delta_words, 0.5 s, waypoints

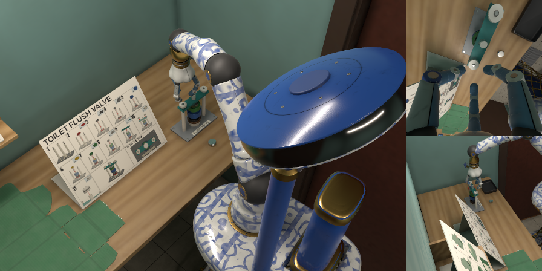R -72 1251 1202, 0 100 0, 62 0 -78, 39, tips 0 -27 146, 24 14 146, -24 14 147. Base. Camera 1472, 0 78 63, 100 0 0

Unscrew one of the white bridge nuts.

R left 2 down 61 near 1 tipaway 0 close 1t500500500i499500500m500500500 B500500500
